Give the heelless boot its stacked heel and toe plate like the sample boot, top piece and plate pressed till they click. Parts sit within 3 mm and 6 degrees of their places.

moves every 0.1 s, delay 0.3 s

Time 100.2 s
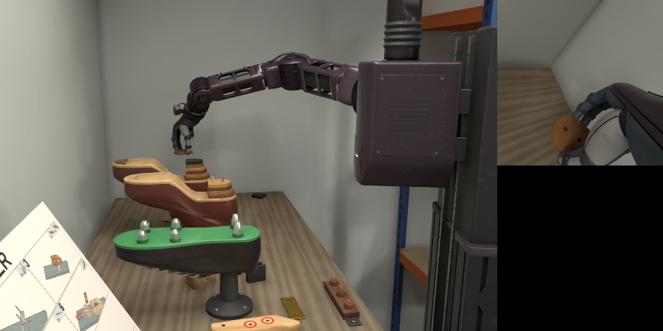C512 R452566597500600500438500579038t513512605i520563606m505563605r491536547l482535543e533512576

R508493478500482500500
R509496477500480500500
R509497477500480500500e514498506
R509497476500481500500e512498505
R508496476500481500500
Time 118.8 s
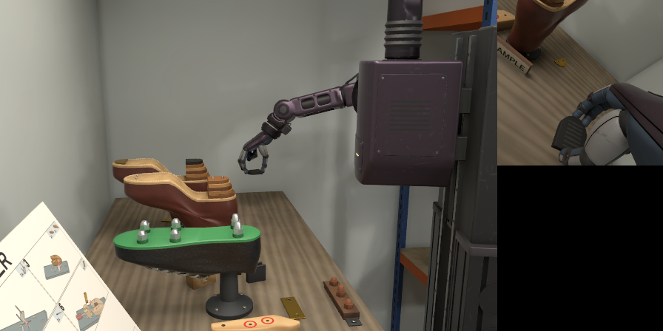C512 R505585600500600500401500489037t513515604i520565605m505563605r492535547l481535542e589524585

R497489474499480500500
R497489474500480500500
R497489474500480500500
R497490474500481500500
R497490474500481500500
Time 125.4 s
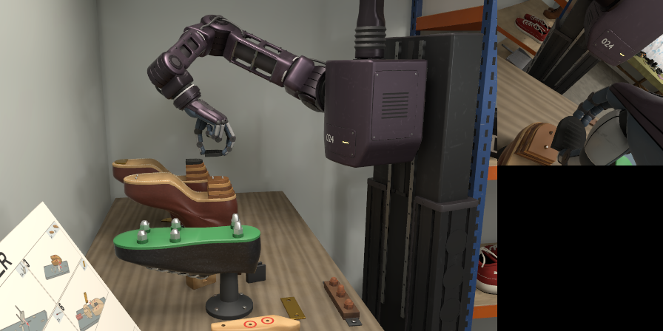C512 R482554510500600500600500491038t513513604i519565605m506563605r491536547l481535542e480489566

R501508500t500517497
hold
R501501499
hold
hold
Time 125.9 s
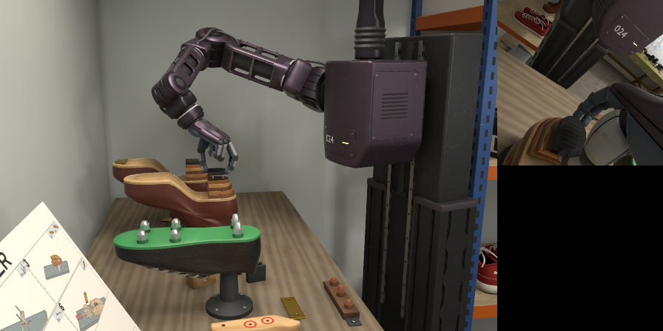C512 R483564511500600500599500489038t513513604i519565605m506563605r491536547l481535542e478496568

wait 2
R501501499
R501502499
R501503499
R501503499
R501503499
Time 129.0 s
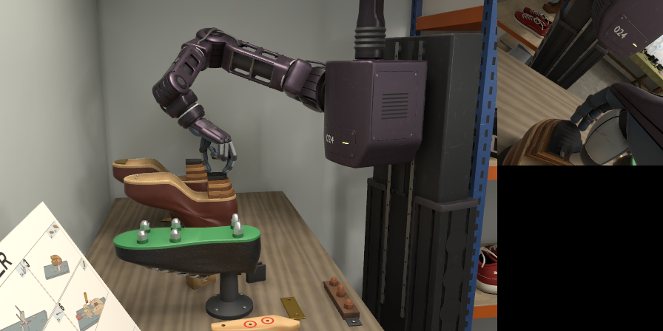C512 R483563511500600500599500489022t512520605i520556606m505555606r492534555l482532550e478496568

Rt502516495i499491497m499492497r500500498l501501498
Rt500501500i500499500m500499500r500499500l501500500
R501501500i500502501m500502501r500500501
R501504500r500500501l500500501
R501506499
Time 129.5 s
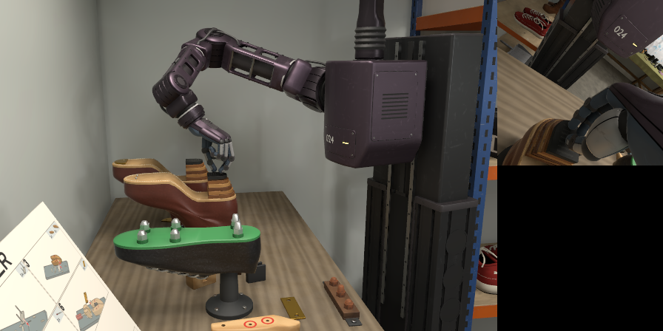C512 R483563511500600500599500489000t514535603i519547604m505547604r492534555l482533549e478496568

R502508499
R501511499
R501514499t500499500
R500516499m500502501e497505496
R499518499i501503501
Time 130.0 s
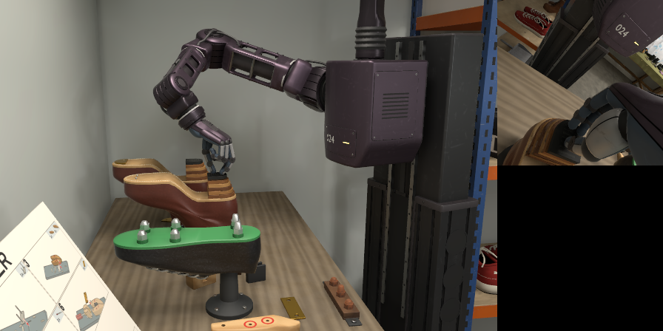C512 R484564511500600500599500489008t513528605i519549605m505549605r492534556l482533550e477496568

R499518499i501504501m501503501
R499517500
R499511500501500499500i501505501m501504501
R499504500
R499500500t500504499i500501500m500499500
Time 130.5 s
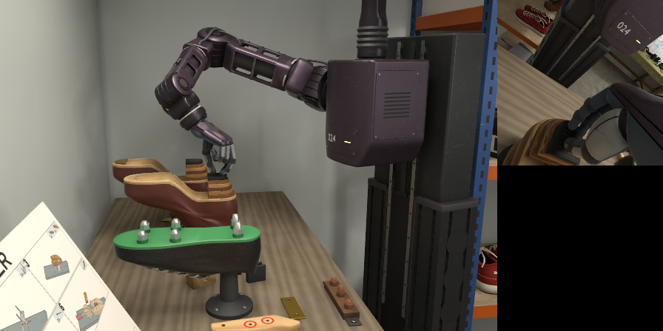C512 R484565511499600499599501489009t513527604i520548604m505549604r492534556l482533550e477496568

R500496500t500507498i499498500m499497499r500500499l500500499
R500495499t500503499i499499500m499499500
R500496498t500494501i500504501m500505501
Rt500477502i501520501m500520501r500500501l500500501
Rt500474501i501522500m500522500r500500501
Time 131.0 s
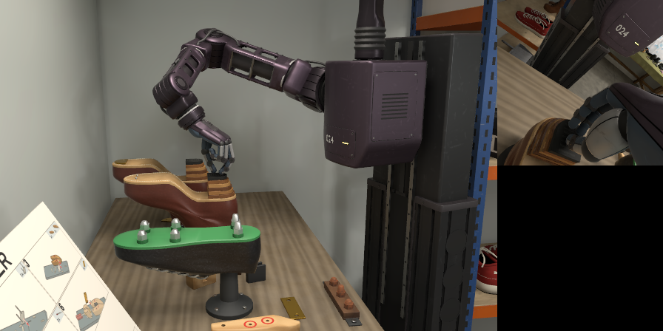C512 R483564511500600500599501489003t513533603i519549605m505549604r492534555l482533550e478496568

hold
Rt500491500
hold
hold
R501500499
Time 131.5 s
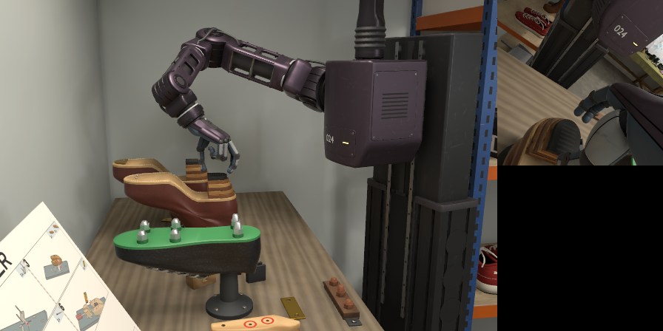C512 R483563511500600500599500489051t513508604i520571605m505571605r492534556l482533550e478496568

R501501499
R501503499
R501505499
R501507499
R501507500
R501505500e500500500
Re501497500
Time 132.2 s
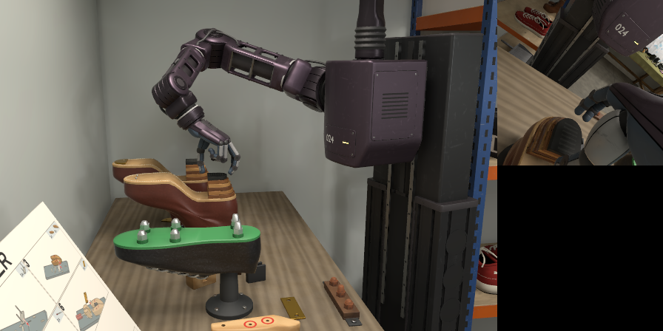C512 R483564511500600500599500489053t513506605i520572605m505572605r492534556l482533550e477496568

hold
hold
hold
hold
Rt500506500i500493501m500494501
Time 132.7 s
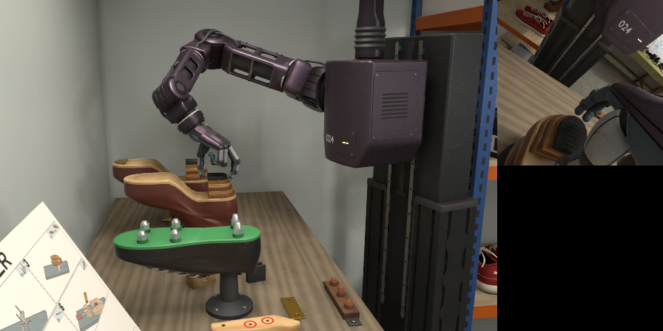C512 R483567511500600500599500489053t513506605i520572605m505572605r492534556l482533550e477496567

Rt500512500i500487501m500488501
Ri500488500m500488500
Rt500500499i499500499m500500499
Rt500501499i499501499r500500498l501500498
R500499499
R501497499t501504500i500497500m500498500r500500497
R501496499i500496500l500501498
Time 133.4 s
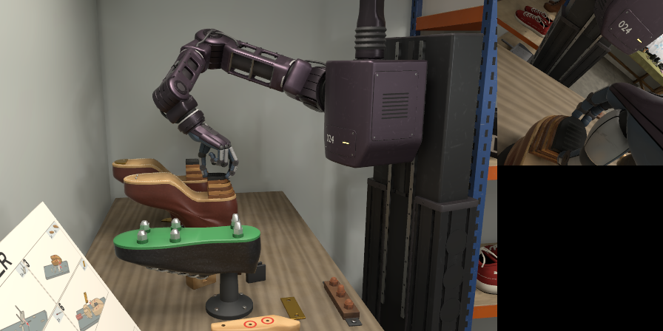C512 R483566511500600500599500489040t512512605i521565606m505564606r492534556l482533550e477496567

R501497499
R501498499t500503500r500501499
hold
Rt500503500i499496500m500498500
hold
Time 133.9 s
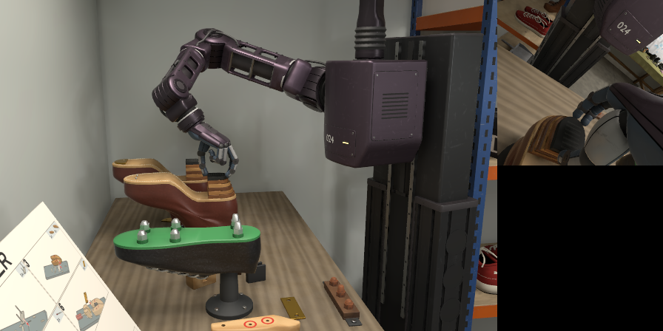C512 R483566511500600500599500489040t513513604i520566605m505565605r492534553l482533547e477496567

Rt500503500m500498500
Rt500501500i500498500m500499500
Rt500499500i500501500m500501500
Rt500498500i500503500m500503500
Rt500495500i500505500m500505500
Rt500493500i500507500m500507500r500500501l500500501
Rt500495500i500505500r500500502
Rl500500501
Rr500500502l500500501
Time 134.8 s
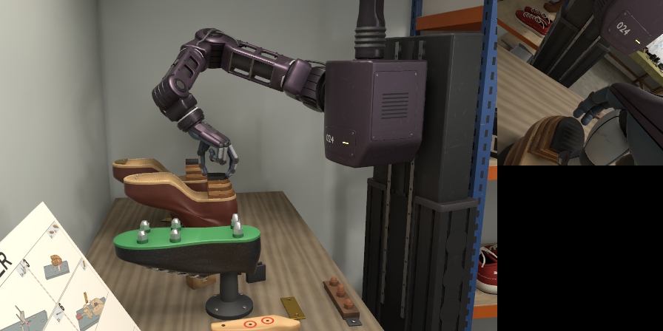C512 R483565511500600500599500489045t513511605i520569606m505568605r492535552l482534547e477496567

R501498500l500500501
R501496500
R501491500500501500500r500499501
R500485501500502500500
R498483506500505500500t500496500i500503500m500504500
R494485512500509500500l501499501
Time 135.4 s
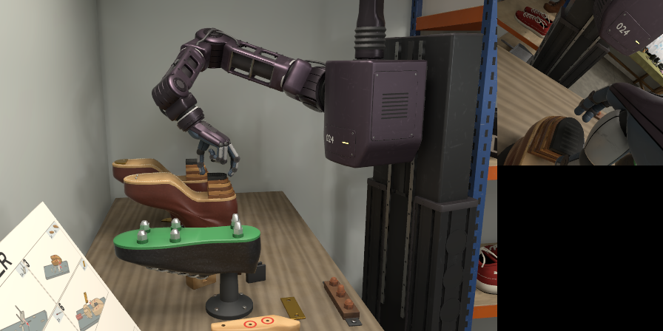C512 R483565511500600500599500489053t512507605i520572606m505572605r492534555l482534549e477496567

R491489518500514500500t500497500e511498525
R488495521500517500500e512501527
R487499523500518500500e513507531
R487500524500518500500e513514532
R487500524500518500500e514515531
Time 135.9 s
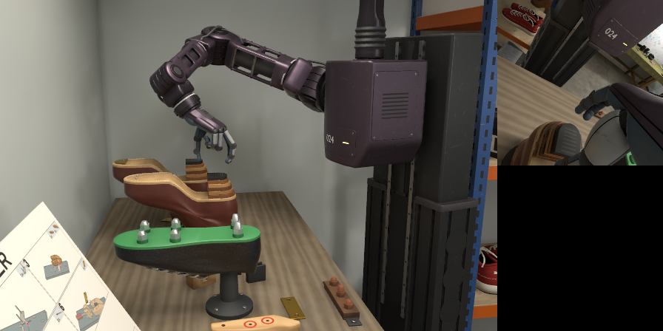C512 R480558515500600500597500477059t512503605i520575606m505575605r492533556l482533550e481494575

R486500524501518501500e515514529
R486500524501519500500
R486500523500519500500
R486500524500519500500e516518524
R487499524500519501500e516515521
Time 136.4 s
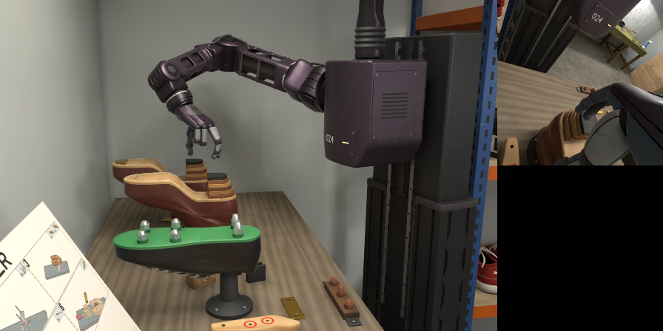C512 R473558528500600500584500446059t512503605i520575606m505576605r492533556l483533550e488500591

R487500524501518501500e516513519
R487500523501518500500
R486500524500519500500
R486499524500519500500
R486499524500518500500
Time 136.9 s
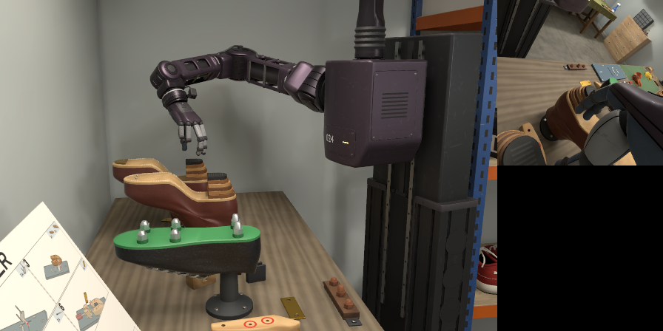C512 R465558541500600500561500421059t512503605i520575606m505576605r492533556l483533550e496507602

R486500523501518500500
R486500524501519501500
R487500524501519501500
R487500524500518500500
R486500523500518500500
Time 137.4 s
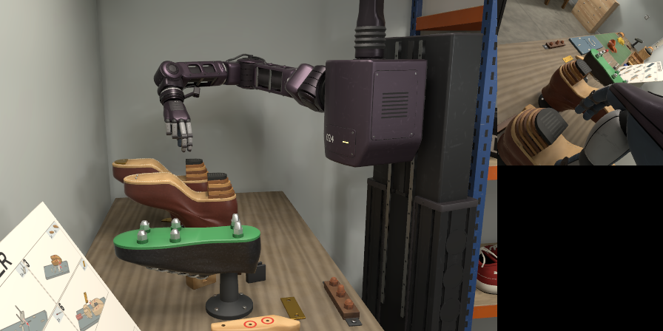C512 R458558554500600500532500405059t512503605i520575606m505576605r492533556l483533550e503514609

R486500523500518500500
R486500523501519500500
R488504521501517500500
R489510517500514501500
R493515511500509501500
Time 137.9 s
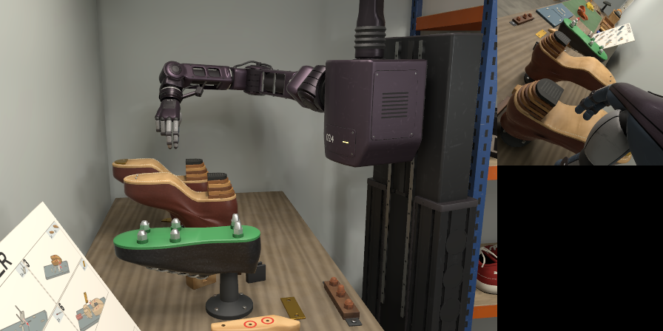C512 R450558567500600500498500400059t512503605i520575606m505576605r492533556l483533550e509519613

R497516506501505500500
R499512501
hold
R501501499
hold
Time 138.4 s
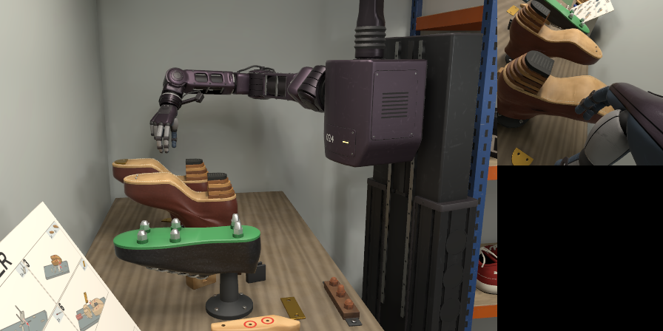C512 R445563575500600500477500403059t512503605i520575606m505576605r492533556l483533550e512522615

R501499499
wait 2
Ri499501500m500499500
Rt500497500i498505500m499489497
Rt500492500i496509499m499471485
Rt500488499i494511498m500467469
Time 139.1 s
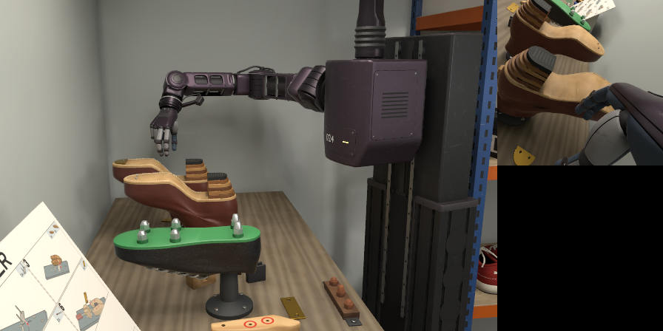C512 R445565575500600500477500403059t512503605i520575606m505576605r492533556l483533550e512522615

Rt500490498i495509498m501474466
Rt500494499m501489476
hold
Rm500499495
Rm500500496
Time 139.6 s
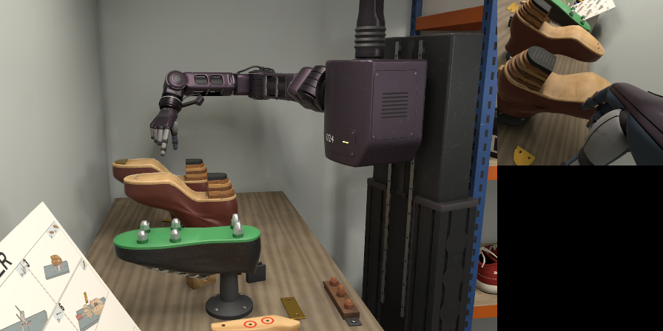C512 R445565575500600500477500403059t512491604i513589604m505538572r492533556l483533550e512522615

R500503499t501508500i500491501
R500509499t501514496i500488497
R500520499t500515489i500486490
R500532499500499500500t500513487i500488487
R500542498t500506497i500498499
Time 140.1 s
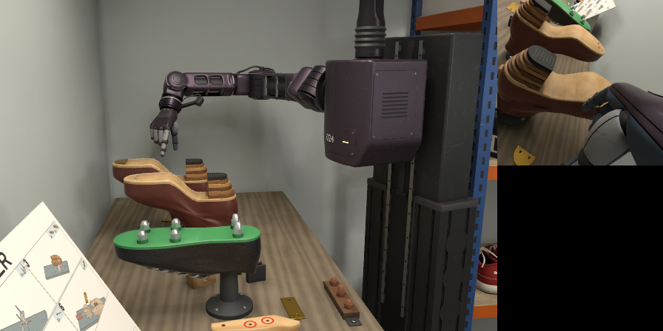C512 R445566575500600500477500403053t513494604i513583605m505536562r492533556l483533550e512522615

R499547498500499501500t500502500i500498499m500500498r500500498l500500499
R499548498500499501500t500501498i500499498m501500500r500501500l499500500
R499546498t500501497i500497497m500500499r500500499l500500499
R500537498500499500500i500500499m500500499r500501498
R500526499t500501498i500499497m500500501r500500501l500500501
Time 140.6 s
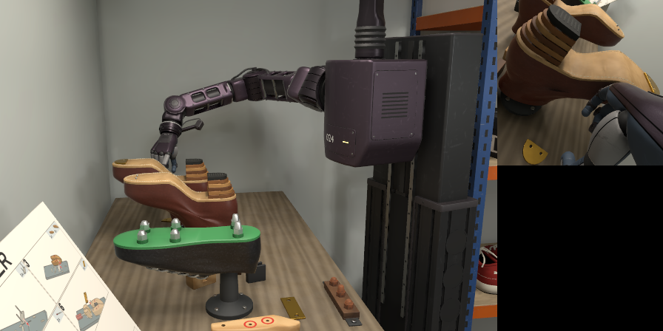C512 R445585575500600500479500402032t513509595i513570596m505537561r492533555l482533549e509522613

R500514499499499501500t500501500i500500499m500500501r500500501l500500501
R501506499i500499500m500500499r500500499l500500499
Rt500500499i500500499m500500501r500500501l501500500
Rm500500501r500500501l500500501
Ri500500499l500500501
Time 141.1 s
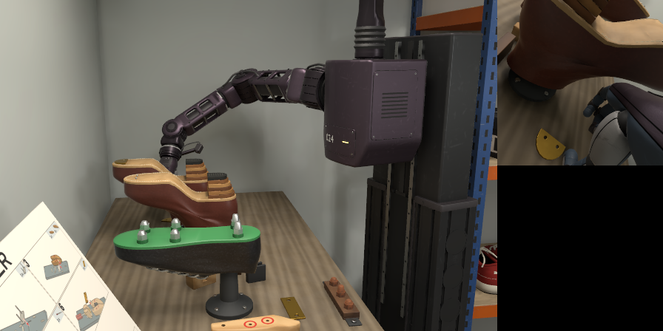C512 R444600575500600499480499402029t513511591i513569592m505536562r492534555l482533550e502523609

hold
Rt499500500
R501498500
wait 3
R501504499
R501510499501500500500
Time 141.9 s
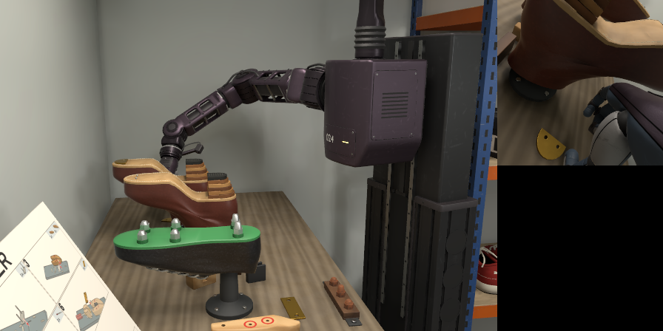C512 R444600575499600499480499402029t513511591i513568591m505537562r492534556l482533550e502523609

R501518500
R500525500e492513492
R501528500500500499500e492516492
R502527500e490515491
R501521499e494512493
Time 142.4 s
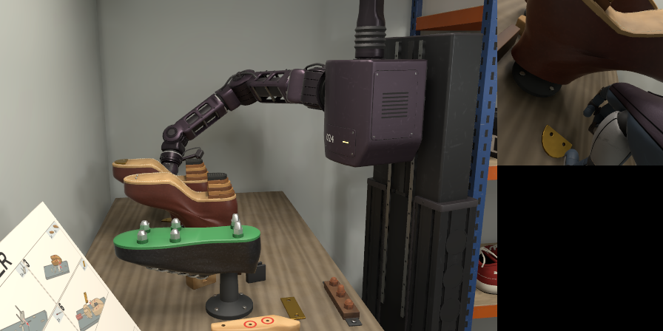C512 R444606575499600500480500402029t513511591i513568591m505537562r492534556l482533550e500524608

R501515499
R501509499
R500504499
hold
R501500500
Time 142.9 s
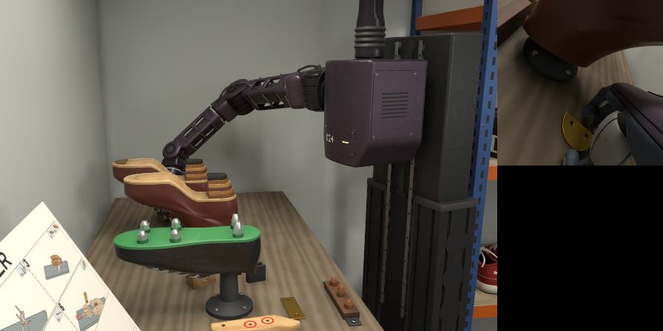C512 R445617575500600500480500402029t513511591i513568591m505537562r492534556l482533550e497531604

Rt501504500i501494500
Rt501512500i501488500
R501499499501500500500i501488500
Rt501509500i501489500
Rt500501500i500499500
Rt500497499i501497498m500500499r500500499l500500499
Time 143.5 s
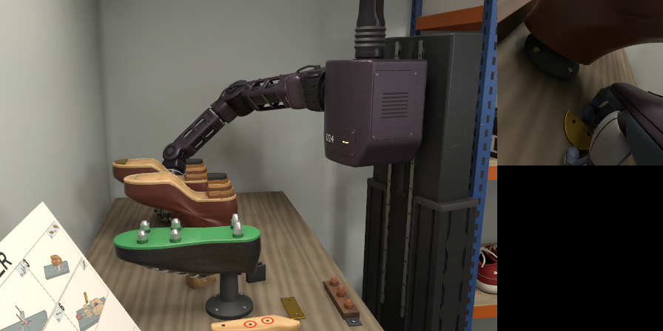C512 R445618575500600500480500402022t513515591i514563592m505537562r492534556l482533550e496531604

Rt500498498i501497497m500500497r500500497l501500498
Rt500500498i501495498
Rt500505499i500495500m500500497l501500498
Ri500496500m500500497r500500498l500500498
Rt500504499r500500498l500500498
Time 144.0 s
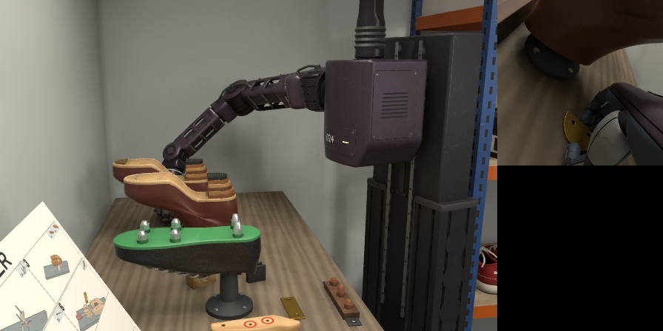C512 R445618575500600501480501402017t513517590i515557591m505537561r492534555l482533549e496531604

R500501499m500500497r500500498l500500498
Ri501495498r500500498
hold
R500500499m500501498r499501498l500501499
R501498499
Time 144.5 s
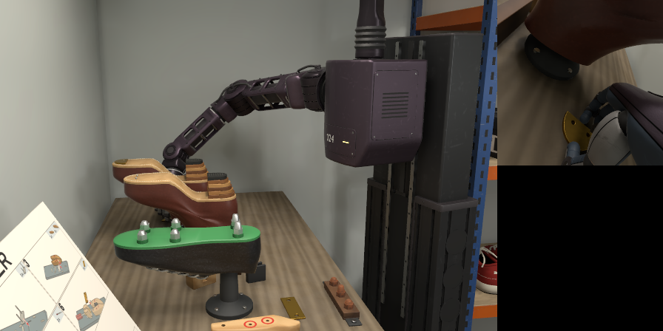C512 R445618575500600501480501402016t514518591i514557592m505537557r492534551l482533546e496531604

R502494502500499500500e507502505
R505488507500497500500
R510484515500493500500r500501499l500501499
R515482522500490500500
R520483526500487500500
R524485525500485500500
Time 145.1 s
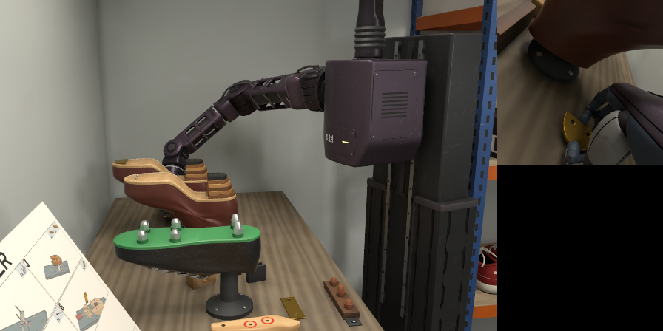C512 R446615577500600501483501401016t514519591i514557592m505538554r491535549l482534545e499531605

R530490520500484500500
R535495513500483500500
R538498509500482499500
R540500507500482499500
R542501506500482499500
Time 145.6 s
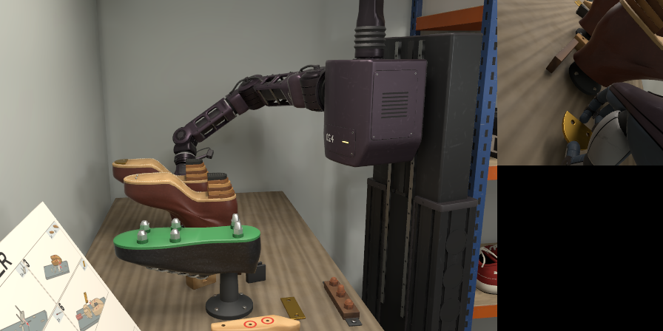C512 R458608589500600501508501400016t514519591i514557592m505538554r491535548l482535544e507528612

R542501505500482500500
R538503504500483500500
R533506504500485499500
R524510503500489499500
R514515502500493499500
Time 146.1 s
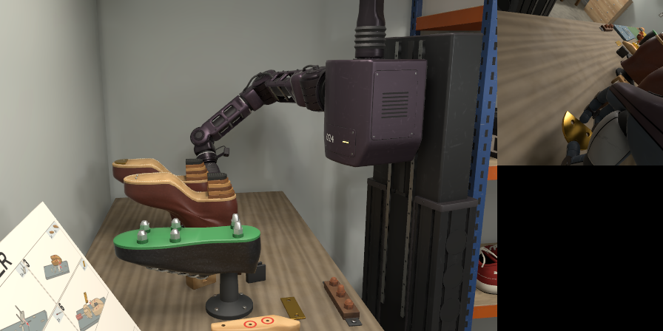C512 R479608593499600501540501408016t514519591i514557592m505538554r491535548l482535544e518524617

R507517500
R502515499
R500510499
R500506499
hold
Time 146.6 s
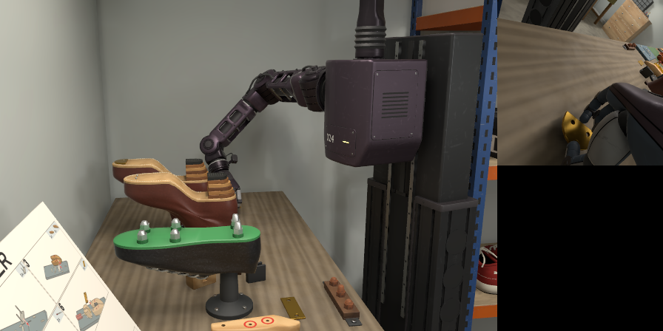C512 R488615595501600500553500415016t514519591i514557592m505538554r491535548l482535544e519524618

hold
R500500499
hold
hold
Rt500502499i501496499
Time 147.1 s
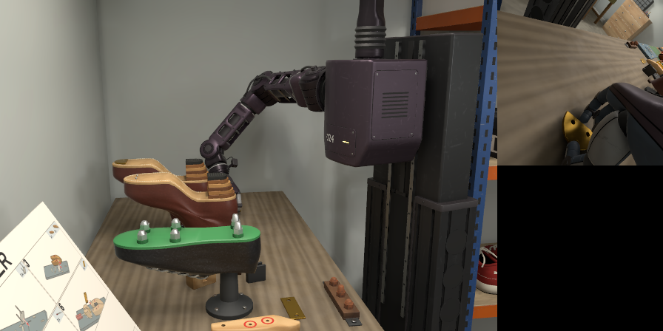C512 R488617595500600500553500415016t514519591i514557592m505538554r491535548l482535544e517525617

Rt500501500i500498500
Rt500499500i500501500
Rt499496500i499503500
Rt499494500i499506500
Rt498493500i499511500m500499504r500499503l500500501
Ri499508499m500499506r500499504l501498503
Rm500499506r500499503
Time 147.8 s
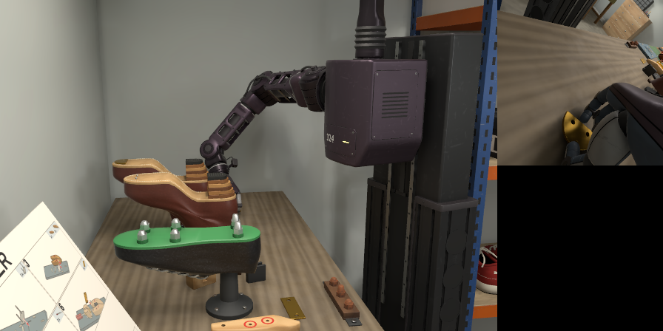C512 R488618595500600500553500415018t514517591i514558592m505538554r491535548l482535544e517525617

Rm500500504l500499502
Rm500500503r500500502l500500501
Rt501500499l500500501
Rl500500501
Rr500500502l500500501
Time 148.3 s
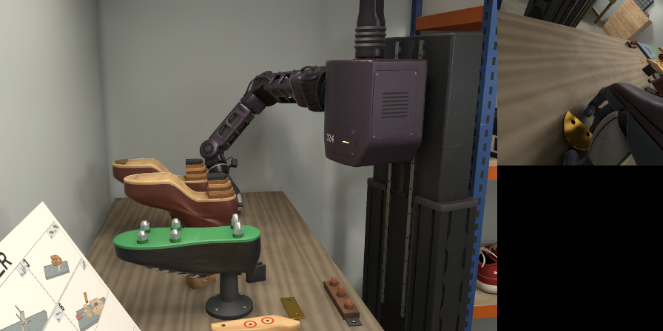C512 R488618595500600500553500415029t512510591i513568591m505536561r492534552l482533547e517525617

Rl500500501e502502500
R500498499l500500501
R500495499r500500501l500500501
R500489499l501500501
R500482499500501500500l501500501
R498479500500505500500
